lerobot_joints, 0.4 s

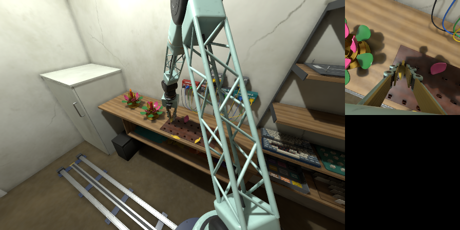R joints 4 38 108 -15 24 44, 823 -88 55, 18 -12 -98, -56 -83 -1, 24. Torso joints 18. Base. Head -20 37. Camera 62 181 682, 75 -27 -60, -34 -94 0
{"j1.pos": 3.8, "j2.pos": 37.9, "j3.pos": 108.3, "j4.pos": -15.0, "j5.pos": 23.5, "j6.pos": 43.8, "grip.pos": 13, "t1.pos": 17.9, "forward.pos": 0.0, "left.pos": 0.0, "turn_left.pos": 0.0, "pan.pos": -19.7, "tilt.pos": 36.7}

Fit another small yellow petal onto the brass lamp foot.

{"j1.pos": 2.6, "j2.pos": 36.7, "j3.pos": 102.3, "j4.pos": -9.6, "j5.pos": 32.8, "j6.pos": 60.6, "grip.pos": 12, "t1.pos": 17.9, "forward.pos": -0.1, "left.pos": 0.0, "turn_left.pos": 0.0, "pan.pos": -19.7, "tilt.pos": 36.7}
